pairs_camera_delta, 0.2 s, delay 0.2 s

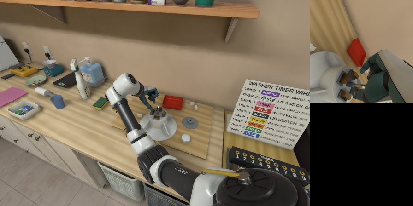R -12 9 719, 46 74 49, 22 -63 75, 22, tips 15 21 124, 15 73 125, 7 43 74, -10 40 66, -21 39 59. Base. Head -35 40. Camera 1537, 0 -76 -65

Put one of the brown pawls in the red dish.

position x=-2 y=+9 z=+8 rotation rx=+0.1 ry=-0.2 rz=+0.1 thumb thumb_x=+0 thumb_y=+0 thumb_z=+0 index index_x=+0 index_y=+0 index_z=+0 middle middle_x=+0 middle_y=+0 middle_z=+0 ring ring_x=+0 ring_y=+0 ring_z=+1 little little_x=+0 little_y=+0 little_z=+0 | base forward=+0 left=+0 turn_left=+0.0
